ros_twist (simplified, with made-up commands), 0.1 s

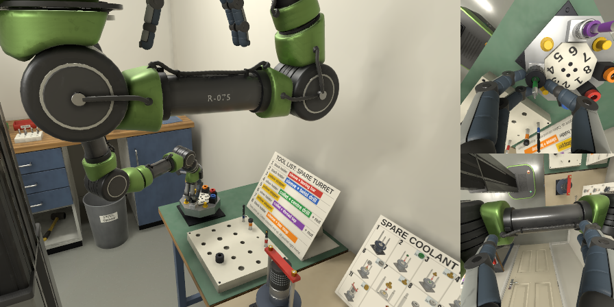R 259 -225 1615, 0 0 -100, 100 0 0, 126, tips 0 -75 146, 12 74 147, -12 74 147. L 476 453 917, 1 -1 -100, 77 64 0, 17, tips 0 19 143, 12 -25 148, -12 -5 143. Base. Camera 85 -691 1639, 41 83 -39, 90 -44 0

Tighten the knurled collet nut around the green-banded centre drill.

right_twist: {linear: {x: 0.000, y: 0.000, z: 0.000}, angular: {x: 0.00, y: 0.00, z: 0.00}}
right_gripper: {position: 0.126}
right_thumb: {thumb_x: 0.000, thumb_y: 0.000, thumb_z: 0.000}
right_index: {index_x: 0.000, index_y: 0.000, index_z: 0.000}
right_middle: {middle_x: 0.000, middle_y: 0.000, middle_z: 0.000}
left_twist: {linear: {x: 0.000, y: 0.000, z: 0.000}, angular: {x: 0.00, y: 0.00, z: 0.00}}
left_gripper: {position: 0.022}
left_thumb: {thumb_x: 0.000, thumb_y: 0.000, thumb_z: 0.000}
left_index: {index_x: 0.000, index_y: -0.010, index_z: 0.001}
left_middle: {middle_x: 0.000, middle_y: -0.013, middle_z: 0.001}
cmd_vel: {linear: {x: 0.000, y: 0.000}, angular: {z: 0.00}}
